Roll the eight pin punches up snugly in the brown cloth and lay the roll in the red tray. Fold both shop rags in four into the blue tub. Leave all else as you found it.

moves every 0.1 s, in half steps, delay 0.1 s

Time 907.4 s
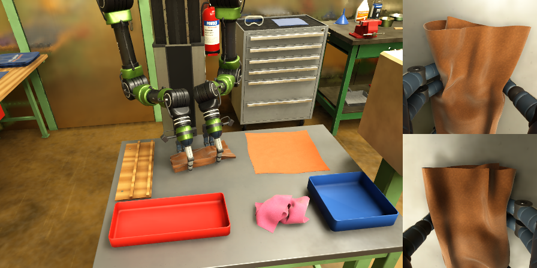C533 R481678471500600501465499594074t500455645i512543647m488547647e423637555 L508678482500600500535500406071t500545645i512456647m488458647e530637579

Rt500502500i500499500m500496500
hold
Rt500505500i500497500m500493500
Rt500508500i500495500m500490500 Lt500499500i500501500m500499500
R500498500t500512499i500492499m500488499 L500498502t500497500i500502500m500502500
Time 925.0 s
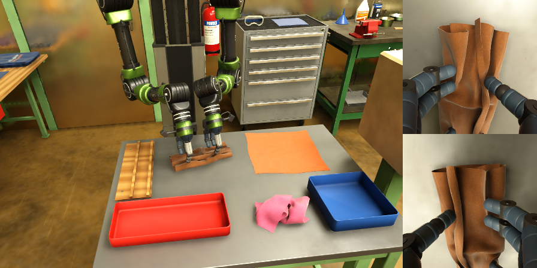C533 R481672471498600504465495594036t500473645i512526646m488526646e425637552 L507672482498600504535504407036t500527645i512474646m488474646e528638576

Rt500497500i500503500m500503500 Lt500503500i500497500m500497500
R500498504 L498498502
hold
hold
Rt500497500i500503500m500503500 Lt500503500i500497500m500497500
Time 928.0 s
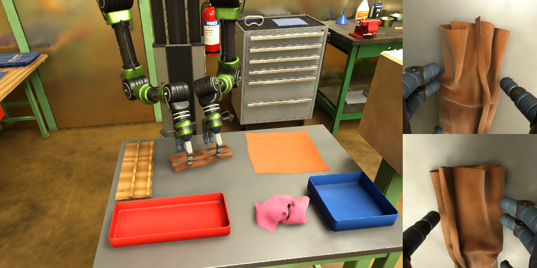C533 R481672472498600504465495594078t500452645i512547646m488547647e425637552 L507672482498600504535504407078t500549645i512453646m488453647e528638576

hold
R498500502
Rt500496500i500504500m500504500 Lt500503500i500497500m500496500
hold
R498498502 Li500497500
Rt500499500i500501500m500501500 Lm500499500
L498500504
R498506502498500500500 L498506504
R498512504496500498500t500499500i500501500m500501500 L498512504498500498500t500501500i500499500m500499500
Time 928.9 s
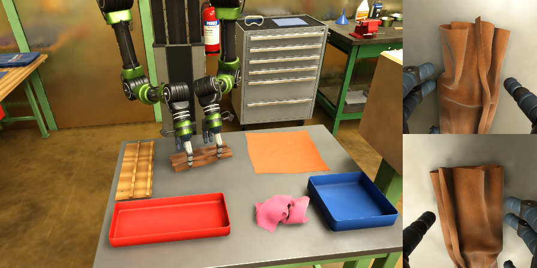C533 R481672472498600504465495594087t500447645i512551646m488551647e425637553 L507672483498600504535504407087t500552645i512449646m488449647e528638576

R500518504494500499500 L500518502496500498500
R500518504494500497500 L500518502494500499500
R500514502 L500514502494500499500
hold
hold
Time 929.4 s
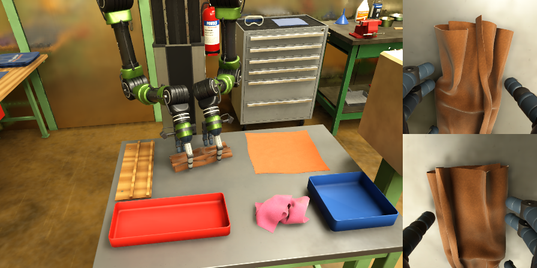C533 R481675472500600501465499594088t500447645i512552646m488552647e423637555 L507675483499600501535501406088t500553645i512448646m488448647e529637578

hold
hold
R498502502t500499500i500501500m500501500 L498502502
R498504502i500502500m500502500 L498504502
R500510502t500499500 L498510502
R500512500t500498500i500502500m500502500 L500512502
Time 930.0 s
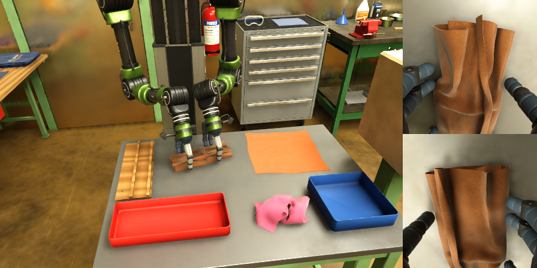C533 R480676472500600501465499594090t500446646i512553646m488553647e423637555 L507676483500600501535501406088t500553645i512448646m488448647e530637578

R500512500498500500500 L500512502
R500510500t500499500 L500510502
hold
hold
hold
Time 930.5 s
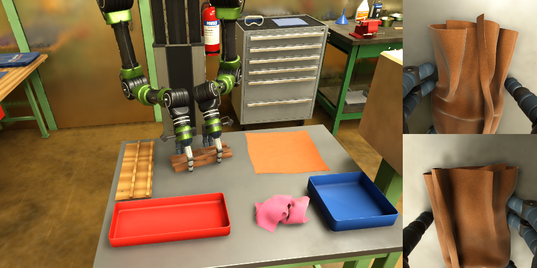C533 R481678472500600500465499594093t500444646i512554646m488554647e423638555 L507678483500600501535501406088t500553645i512448646m488448647e530637579

Rt500503500i500497500m500497500 Lt500498500i500501500
Rt500504500 Lt500493500i500504500m500504500
Rt500509501i500493501m500493501 Lt500488500i500508500m500508500
Rt500515500i500488500m500488500 Lt500487500i500510500m500510500
Rt500514499i500488500m500488500 Lt500492500
Rt500513499i500489500m500487500 Lt500497500i500503500m500503500
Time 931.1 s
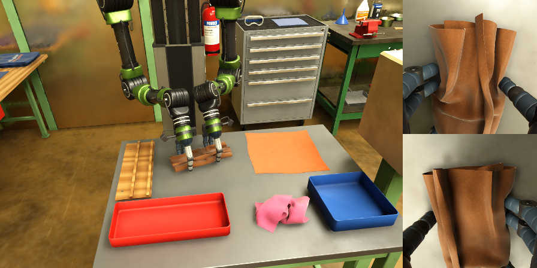C533 R481678472500600500465500594079t500452646i512548647m488550647e423638555 L507678483500600501535501406072t500543645i512455646m488454647e530637579

Ri500492499m500488499 Lt500503500i500499500m500498500
Rt500506500i500493500m500489500 Lt500505500i500498500m500496500
Rt500504500i500495500m500491500 Lt500504500i500498500
Rt500503500i500497500m500492500 Lt500503500
Rt500502500m500493500 Lt500499500i500501500m500501500
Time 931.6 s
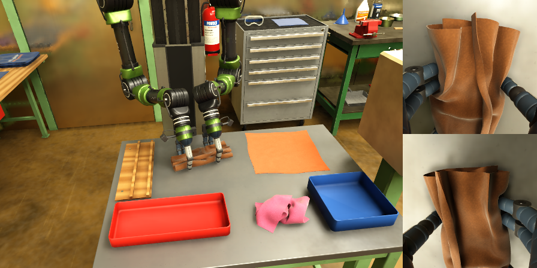C533 R481678472500600500465500594069t500458645i512542647m488547647e423638555 L507678483500600501535501406076t500547645i512454646m488454647e530637579

Rt500501500i500499500m500494500 Lt500493500i500505500m500505500
Rt500498500i500502500m500497500 Lt500488500i500509500m500509500
Rt500496500i500504500m500499500 Lt500486499i500511500m500511500
Lt500490500i500509500m500507500
Rt500498500i500503500
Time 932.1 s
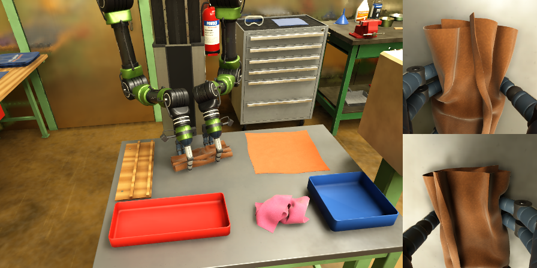C533 R481678472500600500465500594074t500454645i512543646m488548647e423638555 L507678483500600501535501406067t500542645i512456647m488460647e530637579

Rt500503500i500499500m500495500 Lt500494500i500507500
Ri500498500 Lt500496500i500505500m500502500
Lt500499500i500502500m500499500
Lt500502500i500501500m500497500
Rt500501500i500499500m500499500
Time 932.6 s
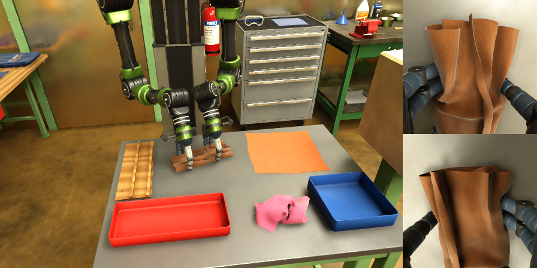C533 R481678472500600500465499594077t500453645i512545646m488548646e423638555 L507678483500600501535501406066t500542646i512457647m488460647e530637579

Rt500506500i500495500m500495500
Rt500511499i500491500m500491500
Rt500515499i500488500m500487500
Rt500514498i500488499m500487499 Lt500496500i500504500m500502500
Rt500514498i500488499m500486499 Lt500494500m500504500
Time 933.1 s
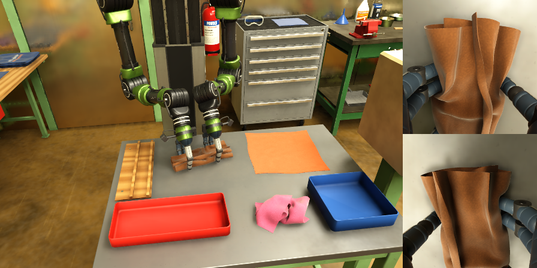C533 R481678472500600501465499594069t500458645i512542646m488547646e423638555 L507678483500600501535501406071t500545646i512456647m488458647e530637579

Ri500488499 Lt500489499i500508499m500508499
Lt500484498i500512499m500511499
hold
hold
Rt500513499 Li500513499m500510499
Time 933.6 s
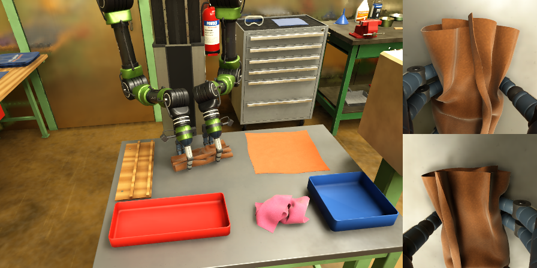C533 R481678472500600500465499594068t500459645i512541646m488547646e423638555 L507678483500600501535501406069t500544645i512456647m488460647e530637579

hold
hold
hold
Lt500485498
hold
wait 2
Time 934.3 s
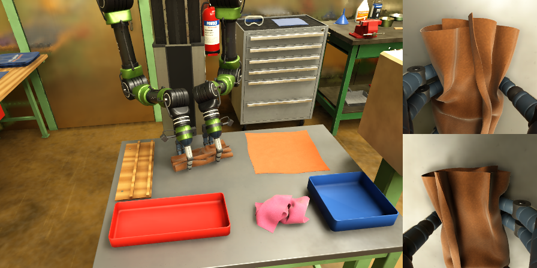C533 R481678472500600500465500594068t500458645i512541646m488547646e423638555 L507678483500600501536501407068t500544645i512456647m488460647e530637579

hold
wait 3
R500498502 L500496502
R500496502 L500494502
R500494502 L500492502
R500492500 L498490502m500510499
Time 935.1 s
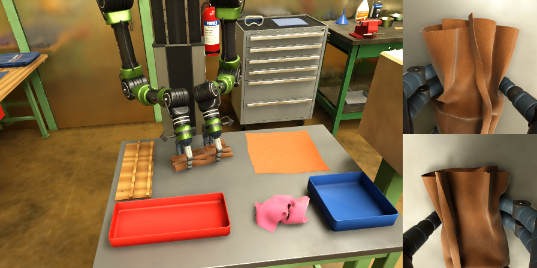C533 R481678472500600500465500594068t500458645i512541647m488546646e423638555 L507678483500600501536501407067t500543645i512456647m488461647e530637579

R500490500 L498490502t500485499i500513499m500510499
Ri500488499 L498492502i500513499m500510499
R498494502 L500494502t500489499i500510499m500507499
Rt500508499i500492499m500490500 L500498502t500494500i500507500m500503500
Rt500504500i500494500m500493500 Lm500503500
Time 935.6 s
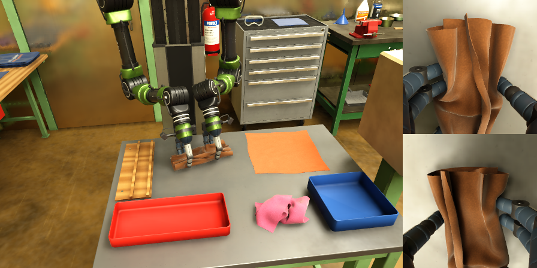C533 R481676472500600500465500594064t500461645i512540647m488544646e423637555 L507676483500600501535501406061t500540645i512459647m488464646e530637578

Rm500493500
Rt500505500
hold
hold
hold
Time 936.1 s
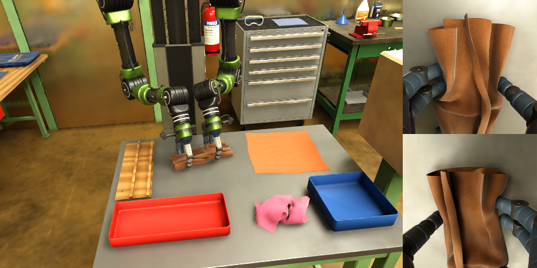C533 R481676472500600500465500594064t500460645i512539647m488544646e423638555 L507676483500600501535501406062t500540645i512459647m488464647e530637578

hold
hold
hold
hold
hold
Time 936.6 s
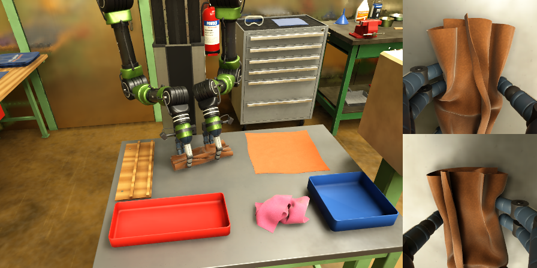C533 R481676472500600500465500594064t500460645i512539647m488544646e423638555 L507676483500600501535501406062t500540645i512459647m488464647e530637578

hold
hold
hold
hold
hold
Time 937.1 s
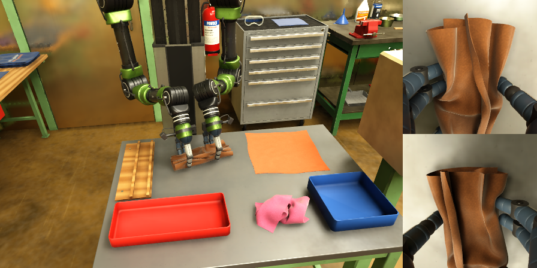C533 R481676472500600500465500594064t500460645i512539647m488544646e423638555 L507676483500600501535501406061t500540645i512460647m488464647e530637578

hold
hold
hold
Ri500494499m500494500 Li500506499m500504499
hold
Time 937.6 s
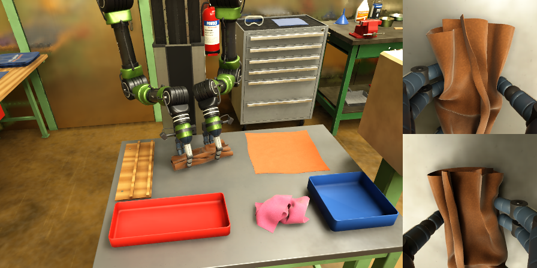C533 R481676472500600500465500594062t500461645i512538647m488542646e423638555 L507676483500600501535501406061t500540645i512460647m488464647e530637578

hold
Rt500506500m500494500 Lt500494500
hold
hold
R500502502
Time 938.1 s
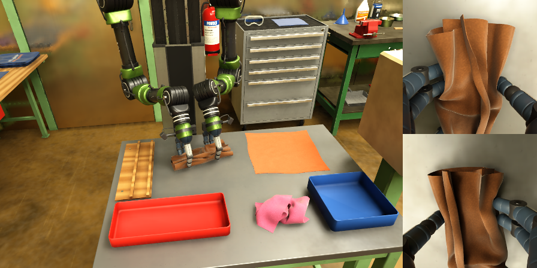C533 R481675472500600500465500594061t500461645i512537646m488542647e423637555 L507676483500600501535501406060t500540646i512461646m488464646e530637578

L500498502
R498500502 L500496502
R498498502 L500494502
R498496502i500495500m500494500 L498494502
Rt500505499m500494500 L498494502t500494499i500505500m500504500
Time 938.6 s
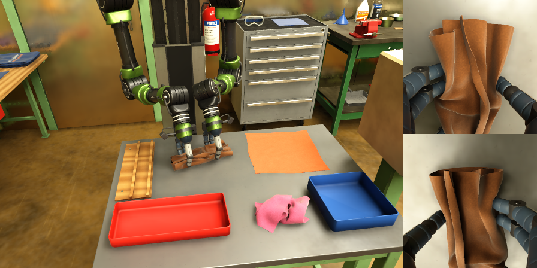C533 R481675472500600500465500594058t500463646i512535646m488541647e423637555 L507675483500600501535501406058t500538646i512462646m488465646e530637578

Rt500506499i500495500m500493500 Lt500493499i500506500m500504500
Rt500507499i500494500m500492499 Lt500492499i500507500m500505500
Rt500508499i500494499m500492499 Lt500492499i500507500m500505500
Ri500494499m500492499 Lt500491499i500508499m500506499
Lt500490498i500509498m500507499
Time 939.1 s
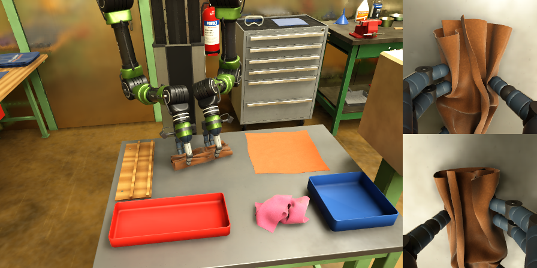C533 R481675472500600500465500594049t500468645i512532646m488536646e423637555 L507675483500600501535501406048t500533645i512466647m488470646e530637578

Rt500504500i500496500m500494500 Lt500490498i500510498m500507499
Lt500489498i500511499m500508499
Rt500504500i500495500
Rm500494500 Lt500496500i500507500m500504500
Rm500494499
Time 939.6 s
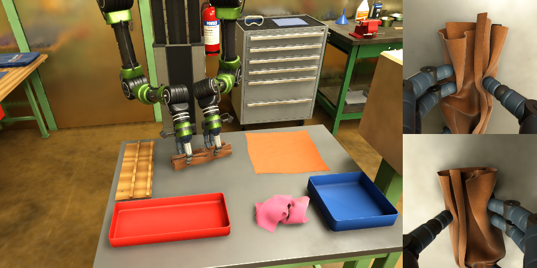C533 R481674472500600500465500594044t500470645i512529646m488534647e423637555 L507674483500600501535501406033t500524643i512472646m488477645e530637578

Rt500504499i500496499 Lt500500501i500505500
Rt500505499i500495499m500494499 Lt500500501m500501501
Rt500503500i500496500m500496500 Li500504499m500500501
Rt500501500i500498500m500497500 Lt500500501i500504499
hold
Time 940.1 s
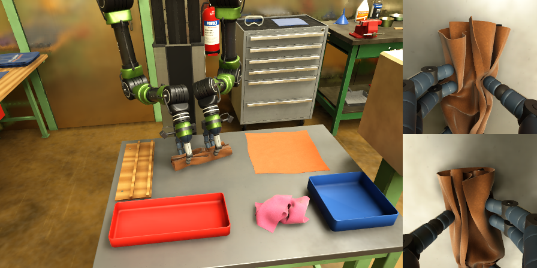C533 R481674472500600500465500594040t500472644i512527646m488532646e423637555 L507674483500600500535501406034t500526645i512472647m488477647e530637578

hold
Rt500500501m500498500
Ri500499500
Li500503500
Rm500499500
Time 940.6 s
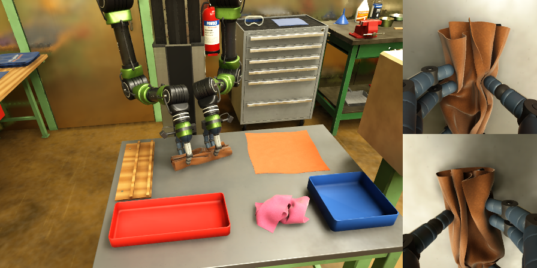C533 R481674472500600500465500594041t500471645i512527646m488532646e423637555 L507674483500600500535500406035t500526645i512472647m488476647e530637578

hold
hold
Rt500501500
hold
Rt500501500
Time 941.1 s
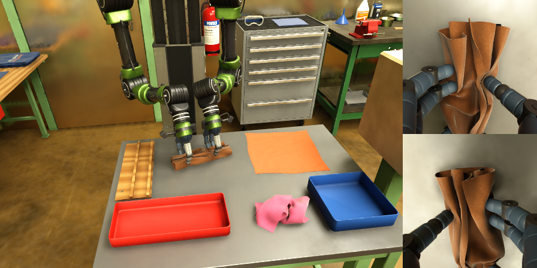C533 R481674472500600500465500594042t500471645i512527646m488532647e423637555 L507674483500600500535500406035t500526645i512472647m488476647e530637578

Rt500501500
Rt500500499
Rt500501500
Rt500501500
hold
hold
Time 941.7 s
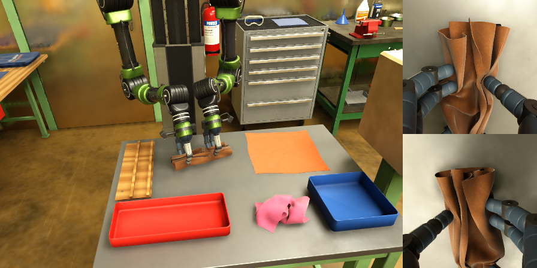C533 R481674472500600500465500594042t500470645i512527646m488532647e423637555 L507674483500600500535500406035t500526645i512472647m488476647e530637578

hold
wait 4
Ri500500501
hold
Ri500499500
hold
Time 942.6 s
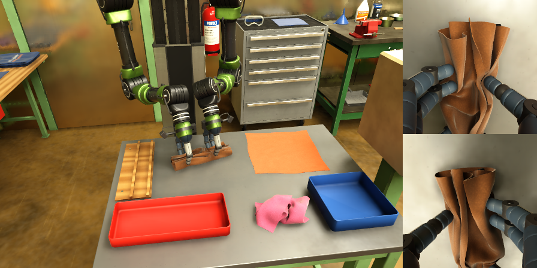C533 R481674472500600500465500594043t500470645i512529647m488532647e423637555 L507674483500600500535500406035t500526645i512472647m488476647e530637578

hold
hold
hold
hold
hold
hold
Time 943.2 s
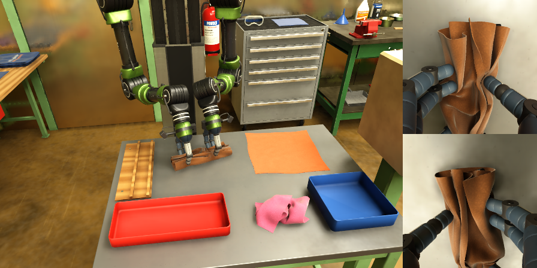C533 R481674472500600500465500594043t500470645i512528646m488532647e423637555 L507674483500600500535500406035t500526645i512472647m488476647e530637578

R500502502t500501500i500499500 L500504502t500501500
Rt500499500i500501500m500499500 L500502502i500502500m500498500
R500498502t500495500i500505500m500502500 L500498502t500506500i500497500m500493500
R500494502i500506500 L498494504t500504500i500498500m500494500
R500490504t500492500i500508500m500505500 L498490504498500498500t500508500i500493499m500491500
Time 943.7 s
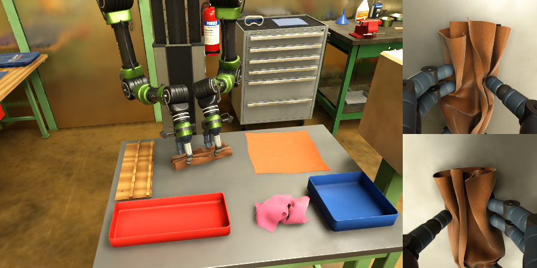C533 R481674472500600500465500594047t500468645i512531646m488533647e423637555 L507674483500600501535501406041t500530645i512471647m488472647e530637578

R500486504 L498486504t500506500i500495500m500494500
R500480504498500498500 L498482504t500504500
R500476502t500499500 L498476502t500501500i500499500
R500472502 L498472500498500500500
R500468500498500498500 L500468500496500498500
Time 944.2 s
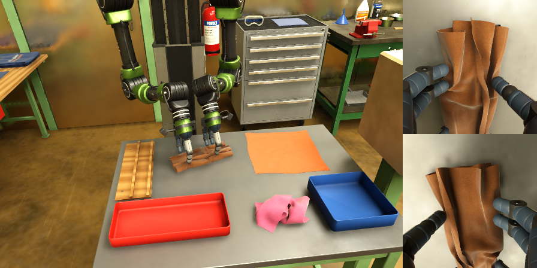C533 R481671472500600500465500594059t500461645i512537646m488537647e423637555 L507671483500600500535500406053t500536645i512466647m488466647e530637578

R500470500496500498500 L500470500
R500474500 L500474500496500498500m500501500
R500482498494500499500t500506500i500496500m500496500 L502480498494500499500t500495499i500504499m500504499
R501486494492500497500t500503500i500497500m500497500 L501486494492500497500t500497500i500504500m500503500
R503492488490500497500t500506499i500495499m500494499 L505492490488500495500t500493499i500506499m500506499
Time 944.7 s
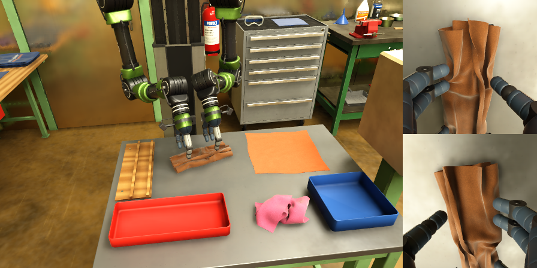C533 R481666472501600497465503594055t500464645i512536646m488536647e424637554 L507666483501600496535496407049t500534645i512467646m488468646e530637578

R507494483488500495500t500516497i500487498m500487498 L505494486488500495500t500485497i500512498m500513498
R508496481488500495500t500503500i500498500m500498500 L507496483486500495500t500497500i500503500m500503500
R508496479488500495500t500510498i500491499m500492499 L506496481488500495500t500490498i500508499m500508499
R507498483488500495500t500496502i500501501m500501501 L505498486486500495500t500504502i500498501m500497501
R503498488488500497500i500501501m500501501 L503498490488502495500
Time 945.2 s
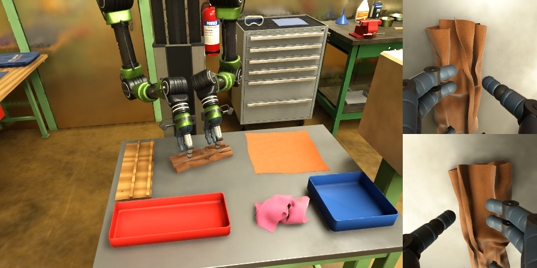C533 R483665468504599489465512593034t500475644i512526645m488527646e423637555 L508665479505599488535487407028t500522643i512477645m488477646e530637579

R501498494490500497500 Lt500506502i500496501
L500498498
Rt500499500 L500498500498500498500
hold
hold
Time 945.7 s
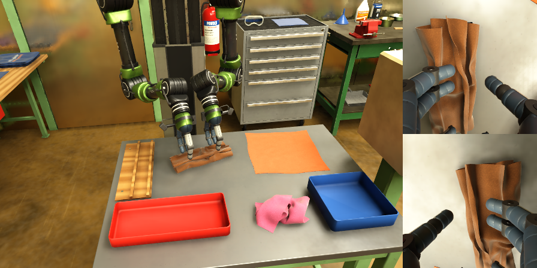C533 R483665466506599484466517592041t500470646i512528647m488529647e422638556 L509665478506598483534482408037t500528646i512473646m488474646e531637580

L500500502
R498502502t500503500i500498500m500498500 L500502502498500500500t500497499i500501500m500501500
R498506502498500500500t500507498i500495499m500495499 L498506504t500494498i500504499m500504499
R500514502496502498500t500504499i500497499m500497499 L498512504496500500500t500497499i500502500m500502500
R500520502t500512497i500490498m500490498 L497520506496502498500t500491498i500507499m500507499
R500524502496502498500t500502500i500499500m500499500 L499524506t500499500i500501500m500501500
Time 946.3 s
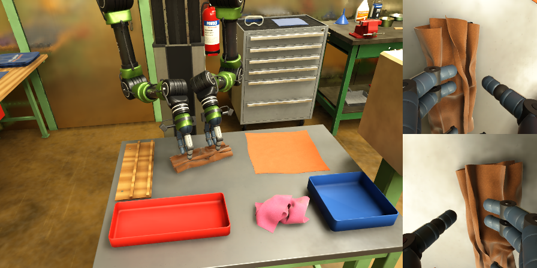C533 R483666466506598483466518592032t500475644i512525646m488525646e422638557 L509666478507598482534481408031t500524644i512476646m488476646e531637581

R498524502496502498500t500510497i500492498m500492498 L499526506496502498500t500491498i500507498m500507498
R498524502496502498500t500495502i500502501m500502501 L498524504t500504502i500499501m500498501
R498522502496502498500t500495502 L498522504496502498500i500498501m500498501
R498520502496500498500i500504502 L498518504
R498518502m500502501 L498516504
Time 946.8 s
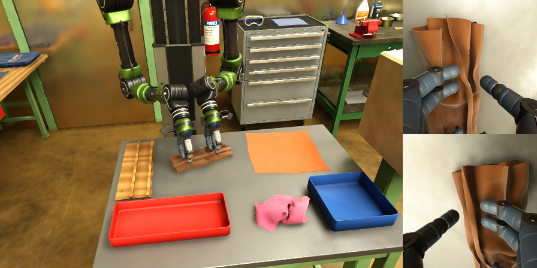C533 R483671466507598480468521592028t500477645i512522646m488522646e420638559 L509671478507598480533478408027t500523645i512478646m488478646e533636583

R498514502496500498500 L498514502496500500500
R498512502 L498512502
R499508508500500500500 L499508506500500500500
R495506516506500501500 L495506514506500501500
R492506525510500505500 L494504521510500503500
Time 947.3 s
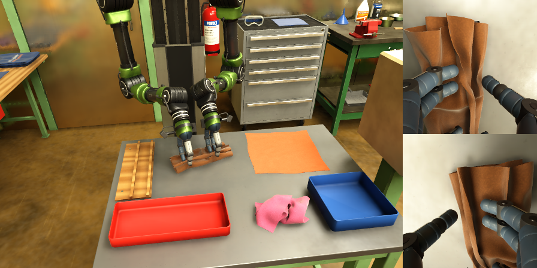C533 R483673467508597479468522592029t500476645i512521646m488522646e419638560 L508673479507597478533477408029t500524646i512478646m488478646e534636585

R488506529514500505500 L492504525514500505500i500500501m500499501
R489506531517500507500m500502501 L492504525516500505500i500499501m500498501
R489506531517500507500i500502501 L490506527517500507500
R491506531517500507500m500503501 L492506527517500507500i500496502
R491504531516500505500m500501500 L492504527517500507500i500495502
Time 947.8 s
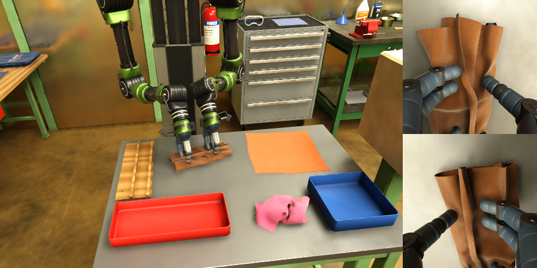C533 R481674472504599488467512594028t500476645i512520646m488522647e419638560 L507674483504599488533487406028t500524646i512480646m488478647e534636584

R491506531516500505500i500504501 L490502525516500505500i500498500
R488506529512500505500 L490502525512500503500t500499500
R490506525510500503500i500505501 L492502523510500503500
R490504525508500503500i500506502 L492502523508500503500
R492506521t500501500i500507502m500502501 L494502519
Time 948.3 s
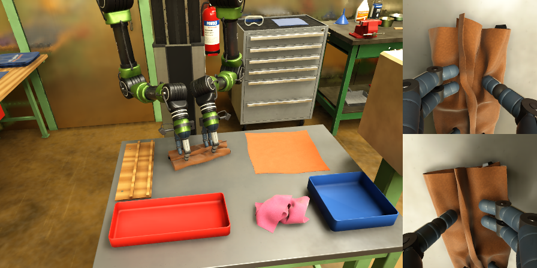C533 R479674477501600497467503594027t500476645i512520645m488521646e419638560 L505674488501600497533497406028t500523646i512478646m488479646e533636584

Rm500503501 L495504514m500497501
Ri500506502m500503502
Rm500504502 L500504504m500496502
Ri500503501
Li500498501
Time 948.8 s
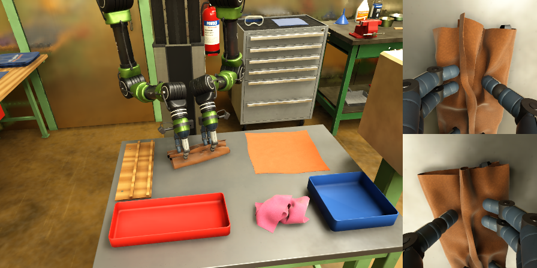C533 R478674479500600499467501594029t500477645i512525647m488522646e419638561 L504674490500600499533499406027t500523646i512478646m488479646e534636584

Rm500503502
Ri500501501 Lm500497501
R500506502500500500500
R500502502i500499500 Lm500497501
hold
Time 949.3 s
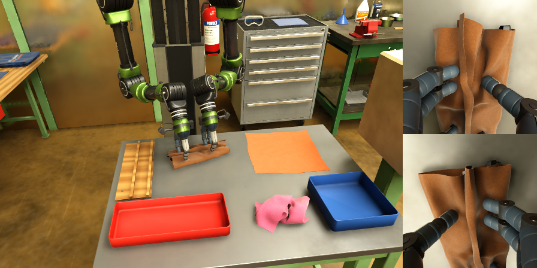C533 R478675479500600500467501594031t500477645i512525648m488525648e419638561 L504674490500600499533499406029t500523646i512478646m488476647e533636584

Rm500499499 Lt500501500i500498501m500499501
Ri500499499 Lm500501500
Rm500498499
Li500497501m500502500
Lm500502500
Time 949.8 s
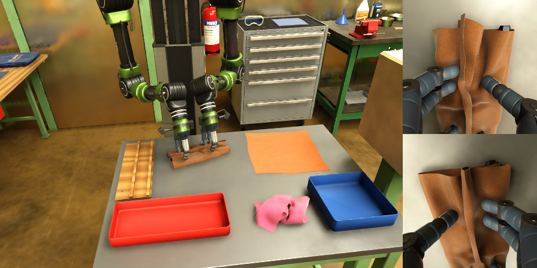C533 R478675479500600500467501594029t500477645i512523647m488524647e419638561 L504674490500600499533499406029t500523645i512479646m488475647e533636584

Lt500501500m500502500
Lm500503499
hold
Li500496501
hold
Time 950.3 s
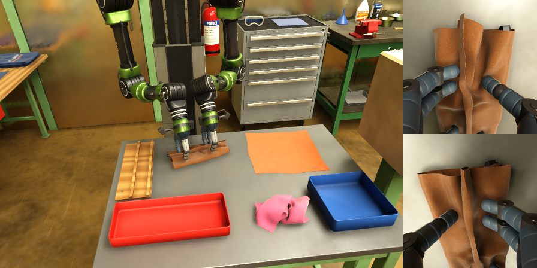C533 R478675479500600499467501594029t500477645i512523646m488523647e419638561 L504674490500600499533499406029t500523645i512479646m488477647e534636584

Lm500503500
hold
R498500504 L499504506i500495502
R495500512 L497504512
R494500521 L494504519m500503499
